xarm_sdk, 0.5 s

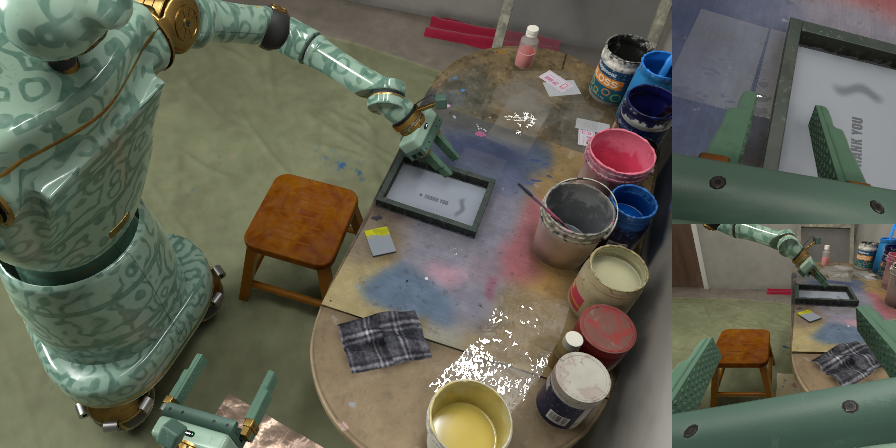R 544 -188 214, -8 99 -7, 96 9 25, 110. L 660 489 41, 75 2 -66, 3 -100 -1, 44. Camera 831 -437 1012, -27 55 -79, 90 43 -1
right.set_servo_cartesian([543.6, -188.2, 213.5, 105.5, -74.8, 169.3])
right.set_gripper_position(850)
left.set_servo_cartesian([660.4, 488.9, 40.9, -179.6, -48.5, 1.1])
left.set_gripper_position(337)

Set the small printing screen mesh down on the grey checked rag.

right.set_servo_cartesian([543.5, -188.4, 213.6, 105.4, -74.8, 169.4])
left.set_servo_cartesian([660.1, 489.0, 17.4, -179.5, -48.6, 1.1])
